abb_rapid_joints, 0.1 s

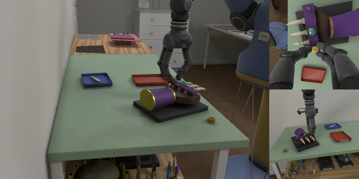R joints 143 5 -147 110 -29 36 -160, 715 -22 922, 0 0 -100, 97 -22 0, 12, tips 0 -18 176, 15 16 177, -15 17 178. Torso joints 511. Camera 1366 749 1225, -49 -80 -34, -86 51 3
MoveAbsJ [142.8,4.7,-146.9,109.8,-28.8,35.9,-159.7], vmax, fine, tool0;
g_MoveTo 12.5;
Set_thumb [0.0,-18.2,175.7];
Set_index [15.2,16.3,177.3];
Set_middle [-15.2,17.3,177.7];
Set_torso [511.5];

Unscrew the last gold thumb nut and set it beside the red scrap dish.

MoveAbsJ [142.8,4.9,-146.8,109.9,-28.9,36.0,-159.5], vmax, fine, tool0;
g_MoveTo 0.0;
Set_thumb [0.0,-7.8,171.3];
Set_index [15.2,7.6,174.0];
Set_middle [-15.2,7.9,174.2];
